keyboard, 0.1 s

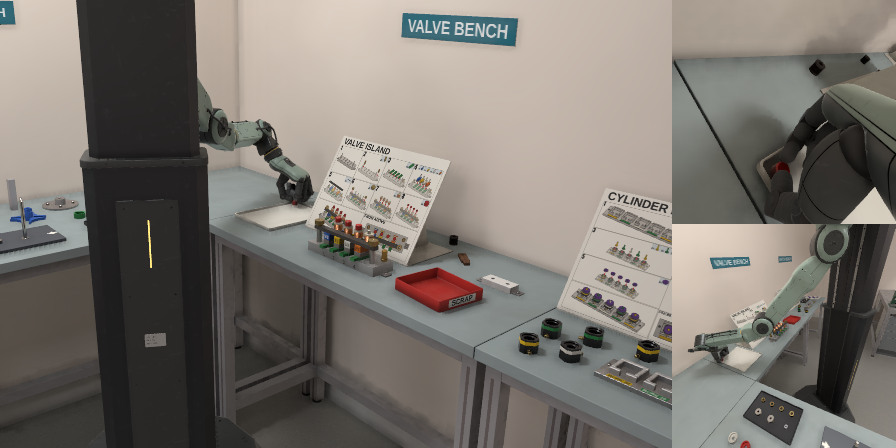R -118 655 2220, 0 100 0, 94 0 -33, 3, tips 22 39 129, 25 69 131, 8 53 81, -13 49 72. Base. Camera 666, 1 31 95, 100 -3 0

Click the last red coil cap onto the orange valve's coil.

> r4 x3
